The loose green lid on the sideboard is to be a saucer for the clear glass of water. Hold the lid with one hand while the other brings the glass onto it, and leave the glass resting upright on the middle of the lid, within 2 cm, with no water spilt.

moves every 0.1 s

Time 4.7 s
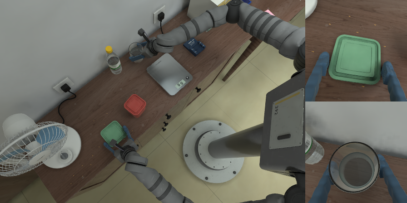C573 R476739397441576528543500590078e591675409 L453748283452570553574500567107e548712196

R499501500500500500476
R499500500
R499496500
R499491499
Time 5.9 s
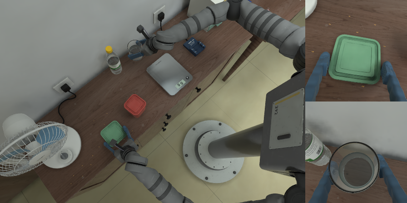C573 R475731395441576528543500590077e590671410 L453748283452570553574500567107e548712196

R499497496
R499494491500499500500
R497489482500498500500
R496485474500496500500
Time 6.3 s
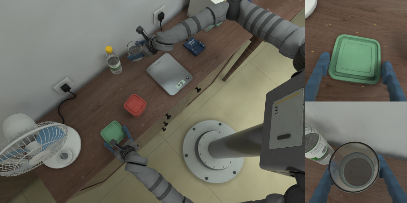C573 R475729392441576527542500591077e589670410 L453748283452570553574500567107e548712196

R493480463500495500500
R491476455500494500500e480482490
R488473449500493500500e475475487
R486472447500492500500e474476484
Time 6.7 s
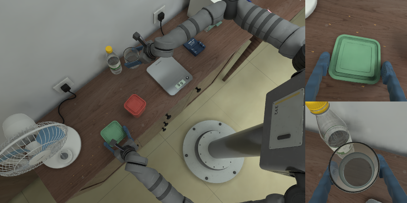C573 R472722378439576524536500593077e583665406 L453748283452570553574500567107e548712196

R484473446500491500500e473476481
R483474446500491500500e473476479
R481475445500490500500e473479477
R481477445500489500500e475484475
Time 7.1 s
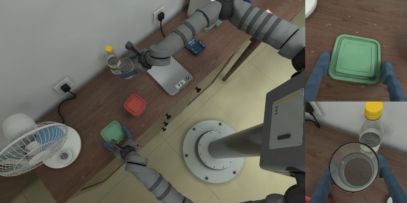C573 R465712357437576516525500597077e573657399 L453748283452570553574500567107e548712196

R480479444500488500500
R480481443500488500500
R479484443500487501500
R479487442500486501500
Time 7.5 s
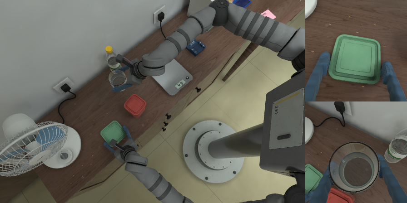C573 R458706338435576507510500600077e565654389 L453748283452570553574500567107e548712196

R479492442499484501500
R479496441499483500500
R481504441500481500500
R483509441500480501500
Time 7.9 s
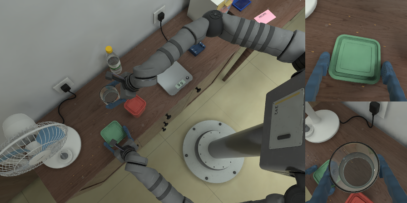C573 R451706317435576493489500599077e558655377 L453748283452570553574500567107e548712196

R486517443500479501500
R488522446500478501500
R492529450500477500500
R495533455500477500500
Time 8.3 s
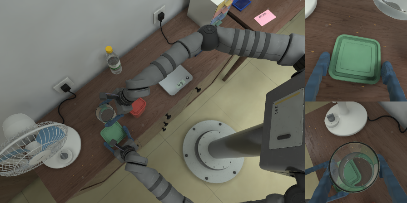C573 R447712300439576478466500594077e554661365 L453748283452570553574500567107e548712196

R499538462499477500500
R501540468499477501500
R503541475500480501500
R504538481500485501500
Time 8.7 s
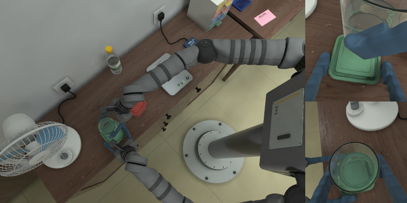C573 R447726288447575462442500582077e553669356 L453748283452570553574500567107e548712196

R504533488500491500500
R503527494
R502519498
R501513499
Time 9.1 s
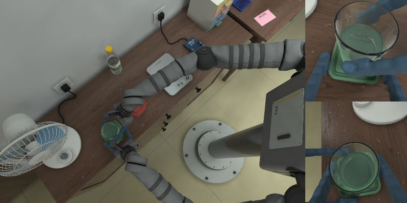C573 R448736285450575458436500577077e554675351 L453748283452570553574500567107e548712196

R500506500
hold
hold
hold
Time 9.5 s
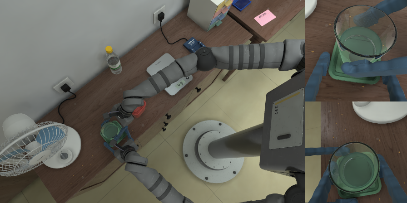C573 R448738285450575458436500577077e554675351 L453748283452570553574500567107e548712196

hold
R500502500500500500522
hold
hold
